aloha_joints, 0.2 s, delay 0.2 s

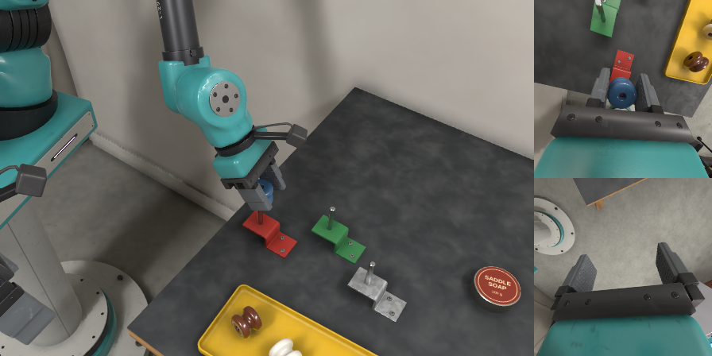R joints -5 5 126 -23 30 130, 500 -302 278, 36 16 -92, 88 -39 28, 94. L joints -14 39 123 -110 23 -70, 634 66 115, 49 -4 -87, -9 -100 -1, 39. Camera 844 -470 773, -25 63 -73, 92 38 2
[-0.237, 0.680, 2.145, -1.926, 0.406, -1.227, 0.42, -0.080, 0.095, 2.193, -0.393, 0.528, 2.270, 1.00]

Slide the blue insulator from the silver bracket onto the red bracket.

[-0.223, 0.701, 2.146, -1.990, 0.409, -1.173, 0.00, -0.080, 0.094, 2.193, -0.392, 0.528, 2.270, 1.00]
